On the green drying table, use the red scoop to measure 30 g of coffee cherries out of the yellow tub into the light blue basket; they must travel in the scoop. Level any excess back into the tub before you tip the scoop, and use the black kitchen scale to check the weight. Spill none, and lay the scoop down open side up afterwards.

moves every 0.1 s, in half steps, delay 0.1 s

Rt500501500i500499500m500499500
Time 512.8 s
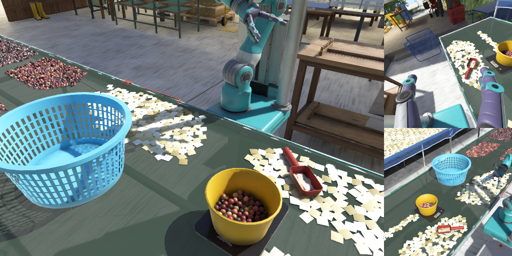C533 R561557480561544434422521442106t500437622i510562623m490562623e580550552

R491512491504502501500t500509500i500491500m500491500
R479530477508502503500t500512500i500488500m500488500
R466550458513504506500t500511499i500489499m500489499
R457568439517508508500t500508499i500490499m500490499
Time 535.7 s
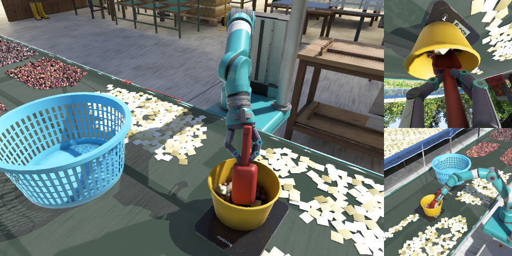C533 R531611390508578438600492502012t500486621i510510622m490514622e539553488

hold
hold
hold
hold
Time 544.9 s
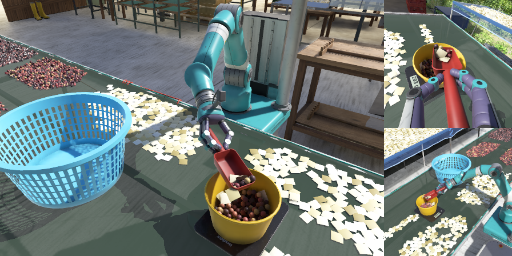C533 R516605392521547414409477465011t500487621i510510622m490515622e530551495

hold
hold
hold
hold
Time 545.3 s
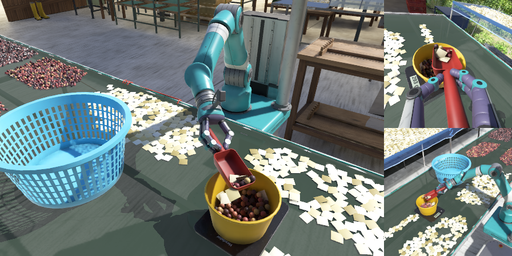C533 R516605392521547414409477465011t500487621i510510622m490515622e530551495

hold
hold
hold
hold
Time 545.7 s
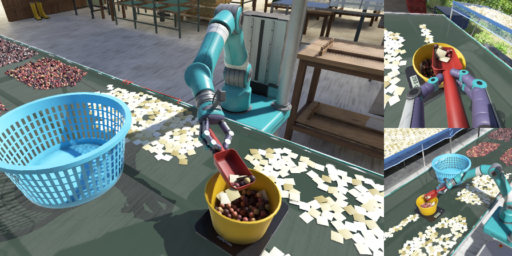C533 R516605392521547414409477465011t500487621i510510622m490515622e530551495

hold
hold
hold
hold
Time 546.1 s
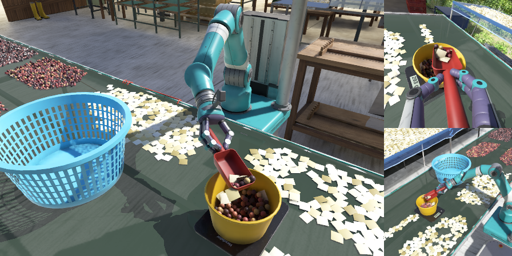C533 R516605392521547414409477465011t500487621i510510622m490515622e530551495

hold
hold
hold
hold
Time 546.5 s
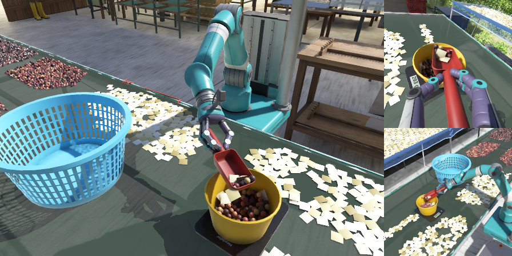C533 R516605392521547414409477465011t500487621i510510622m490515622e530551495

hold
hold
Rt500519491m500478489
hold
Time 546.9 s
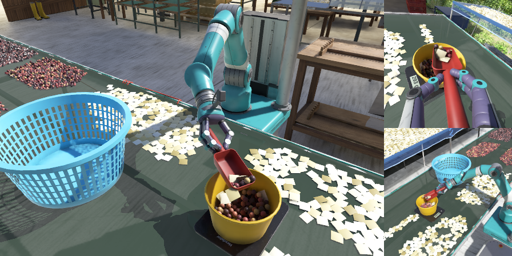C533 R516605392521547414409477465011t500487621i510510622m490515622e530551495

hold
hold
hold
hold
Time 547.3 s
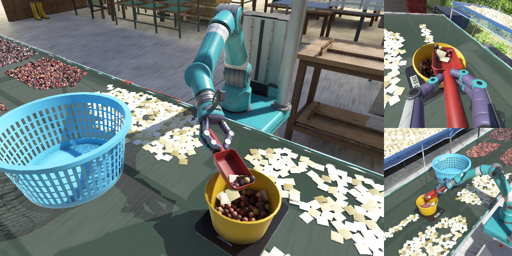C533 R516605392521547414409477465011t500487621i510510622m490515622e530551495

hold
hold
hold
hold
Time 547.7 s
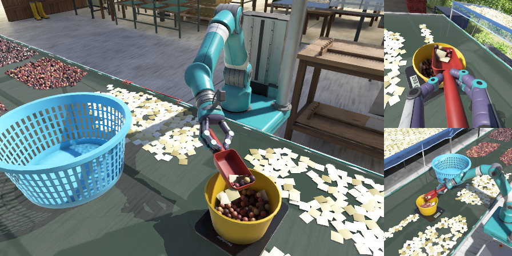C533 R516605392521547414409477465011t500487621i510510622m490515622e530551495

hold
hold
hold
hold
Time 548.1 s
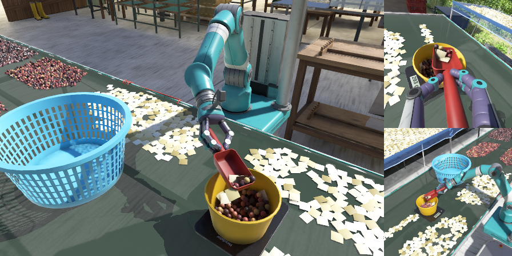C533 R516605392521547414409477465011t500487621i510510622m490515622e530551495

hold
R476490501499506508500
R448480501498512516500
R420468503497520523500
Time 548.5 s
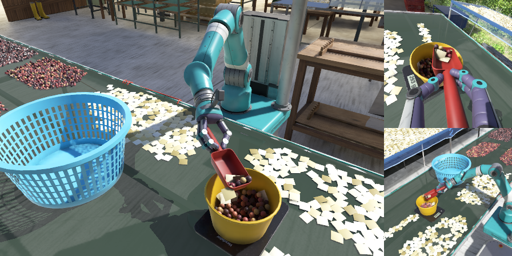C533 R511603392515547413409472469011t500487621i510510622m490515622e529550496

R402462505497526523500
R392456509496528517500t500521489m500477488
R390452511495528509500t500524487i500489495m500475487
R391454515494526503500t500526484i500487493m500473485
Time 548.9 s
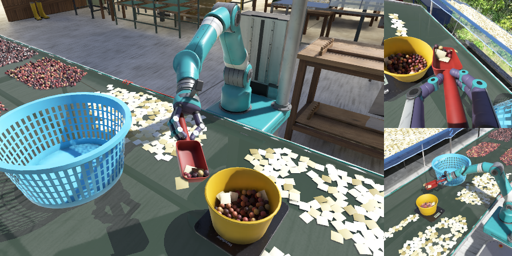C533 R489594394494546411409461486011t500487621i510510622m490515622e526550498

R392458519496526501500t500527483i500485493m500472484
R390462525496526501500
R391466529496528499500t500527484
R392472535496528499500
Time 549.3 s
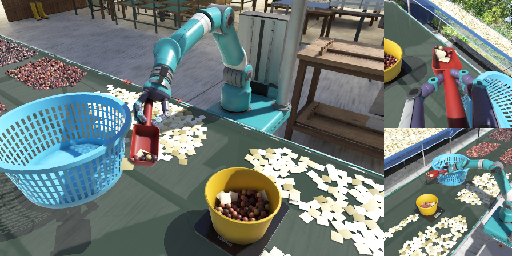C533 R466586399477543413408461504011t500487621i510510622m490515622e520552498

R392476537496528499500
R393480543496528499500
R393484547496528499500
R394490553496528499500
